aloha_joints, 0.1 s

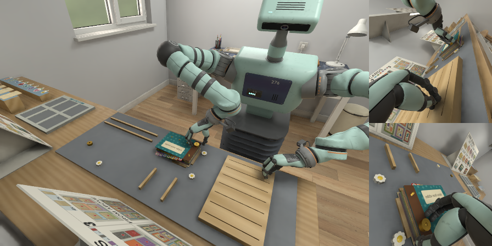R joints 117 53 -101 121 -142 122 -70, 473 -164 873, 0 -1 -100, 48 -88 1, 34, tips 10 14 105, 20 61 105, 6 61 105. L joints -66 143 61 121 140 14 -51, 481 97 858, 24 -34 -91, -51 76 -41, 0, tips 12 -44 103, 21 -40 102, 3 -40 105. Torso joints 150. Base. Camera 958 35 1345, -72 -38 -58, -48 88 2
[-1.154, 2.496, 1.062, 2.106, 2.447, 0.251, -0.889, 0.00, 0.012, -0.044, 0.103, 0.021, -0.040, 0.102, 0.003, -0.040, 0.105, 2.038, 0.927, -1.755, 2.115, -2.484, 2.128, -1.224, 0.42, 0.010, 0.014, 0.105, 0.020, 0.061, 0.105, 0.006, 0.061, 0.105, 0.150, 0.000, 0.000, 0.000]

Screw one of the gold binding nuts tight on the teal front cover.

[-1.162, 2.500, 1.064, 2.102, 2.445, 0.248, -0.886, 0.00, 0.008, -0.037, 0.104, 0.022, -0.041, 0.101, 0.002, -0.042, 0.105, 2.045, 0.931, -1.750, 2.118, -2.473, 2.135, -1.225, 0.39, 0.013, 0.019, 0.105, 0.020, 0.064, 0.106, 0.005, 0.062, 0.106, 0.150, 0.000, 0.000, 0.000]
